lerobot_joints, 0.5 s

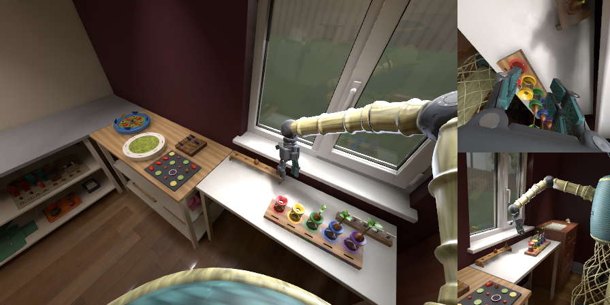R joints 107 20 44 83 -58 -74 17, 776 -138 998, -31 -16 -94, 46 -89 0, 58. Torso joints 812. Base. Camera 132 19 1668, 73 17 -67, 23 -97 0
{"j1.pos": 106.8, "j2.pos": 20.1, "j3.pos": 44.3, "j4.pos": 82.6, "j5.pos": -57.5, "j6.pos": -74.4, "j7.pos": 17.1, "grip.pos": 52, "t1.pos": 812.4, "forward.pos": 0.0, "left.pos": 0.0, "turn_left.pos": 0.0}

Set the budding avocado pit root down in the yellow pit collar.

{"j1.pos": 105.7, "j2.pos": 18.8, "j3.pos": 43.4, "j4.pos": 75.9, "j5.pos": -54.8, "j6.pos": -61.4, "j7.pos": 43.2, "grip.pos": 52, "t1.pos": 810.5, "forward.pos": 0.0, "left.pos": 0.0, "turn_left.pos": 0.0}
